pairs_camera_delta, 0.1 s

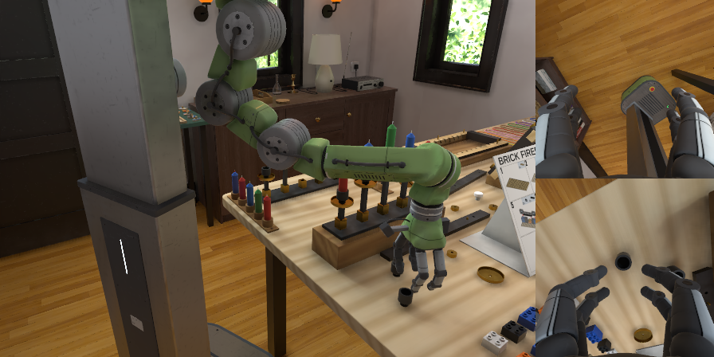R 317 209 828, 2 92 40, -15 -39 91, 47, tips 18 -32 147, 18 32 146, -18 32 147, -18 -32 147. L -540 -58 1350, 2 92 39, 99 -8 14, 126, tips 18 74 147, 18 -74 147, -18 -74 147, -18 74 147. Base. Camera 599, -2 -92 -40

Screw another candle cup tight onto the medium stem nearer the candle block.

R: position x=+0 y=+3 z=+1 grip=-2 thumb thumb_x=+0 thumb_y=+2 thumb_z=+0 index index_x=+0 index_y=-3 index_z=+0 middle middle_x=+0 middle_y=-3 middle_z=+0 ring ring_x=+0 ring_y=+3 ring_z=+0 | L: position x=+0 y=+0 z=+0 rotation rx=-0.1 ry=+0.0 rz=+0.0 | base forward=+0 left=+0 turn_left=+0.0
